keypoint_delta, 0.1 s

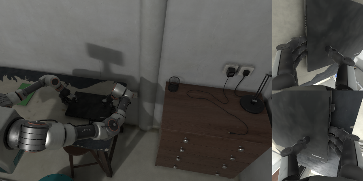R -209 1232 879, -40 92 7, 90 40 -16, 48, tips 0 -29 145, 23 36 148, 0 36 148, -23 36 148. L -486 1233 930, 39 92 -7, 90 -40 -15, 48, tips 0 29 145, 23 -36 148, 0 -36 148, -23 -37 148. Base. Camera 1225, 0 76 64, 100 0 0

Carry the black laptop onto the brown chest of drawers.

R489465503510503499482493505t500500500i500479496m500481496r500479496 L506463497492502502521493498t500500499i500519496m500520496r500521496 B500500500
